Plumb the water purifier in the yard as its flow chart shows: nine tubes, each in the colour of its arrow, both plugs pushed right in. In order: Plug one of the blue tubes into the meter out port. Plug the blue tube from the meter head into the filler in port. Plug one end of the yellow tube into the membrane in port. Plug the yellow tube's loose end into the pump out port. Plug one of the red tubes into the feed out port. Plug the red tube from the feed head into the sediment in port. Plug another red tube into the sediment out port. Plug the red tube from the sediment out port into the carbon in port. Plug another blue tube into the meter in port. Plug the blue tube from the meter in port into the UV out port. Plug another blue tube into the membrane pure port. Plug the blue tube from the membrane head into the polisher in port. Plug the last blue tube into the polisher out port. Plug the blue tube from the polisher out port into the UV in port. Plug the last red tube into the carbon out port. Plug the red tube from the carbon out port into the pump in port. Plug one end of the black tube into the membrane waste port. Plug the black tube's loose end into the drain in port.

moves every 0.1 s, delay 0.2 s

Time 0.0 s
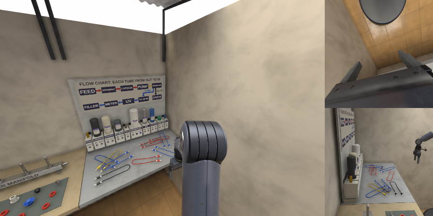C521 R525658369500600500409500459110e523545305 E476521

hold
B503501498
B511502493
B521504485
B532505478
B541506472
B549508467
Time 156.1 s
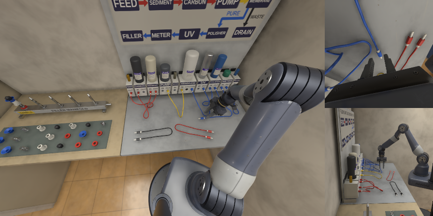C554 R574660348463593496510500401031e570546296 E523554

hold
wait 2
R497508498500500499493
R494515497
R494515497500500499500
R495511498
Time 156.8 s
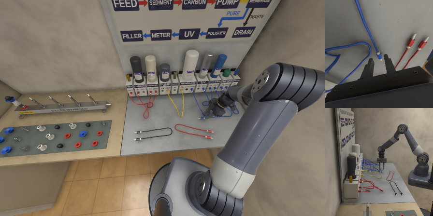C554 R573663348464593496511500401025e570548298 E523554

R496509498
R497507499
R498504499
R499501499500500500476
R500500499
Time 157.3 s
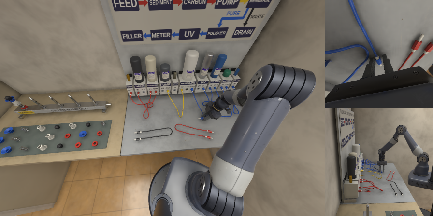C554 R570669347464593496511500401024e570549301 E523554

hold
hold
R500498499
R500488499
R500475501500503500500
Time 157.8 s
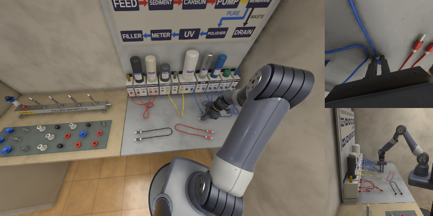C554 R570669347464593496511500401013e570549300 E523554

R500460507500512500500
R500452515500521500500
R501456524500528500500
R501468532500532500500
R501477537500534500500
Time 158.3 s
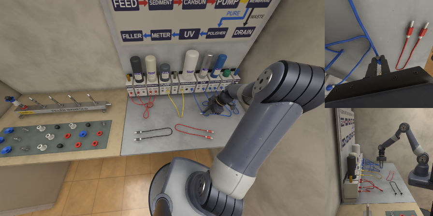C554 R570651352465594504488500401013e566541291 E523554

R500483539501533500500
R500488539501532500500
R501492537500531500500
R501495535500529500500
R501498533501528500500
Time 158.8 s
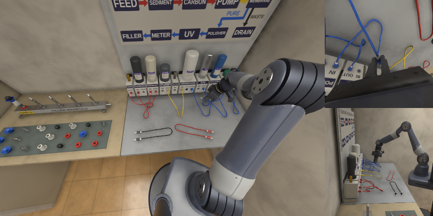C554 R570641373474593524433500426013e563541292 E523554

R500502531501528500500
R500506527500527500500
R500513524500526500500
R500519519501524500500
R500523513501517500500
